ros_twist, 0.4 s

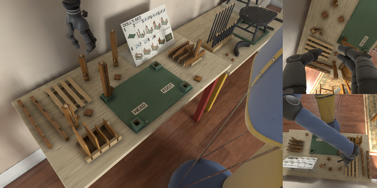R 917 -93 1081, -1 1 -100, -100 0 1, 47, tips 0 -36 176, 15 34 178, -15 34 178. Base. Camera 316 529 1694, 26 -59 -77, -91 -42 2

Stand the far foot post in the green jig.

twist: {linear: {x: 0.156, y: -0.100, z: -0.064}, angular: {x: -0.01, y: 0.00, z: 0.68}}
gripper: {position: 0.047}
thumb: {thumb_x: 0.000, thumb_y: 0.000, thumb_z: 0.000}
index: {index_x: 0.000, index_y: 0.000, index_z: 0.000}
middle: {middle_x: 0.000, middle_y: 0.000, middle_z: 0.000}
cmd_vel: {linear: {x: 0.000, y: 0.000}, angular: {z: 0.000}}
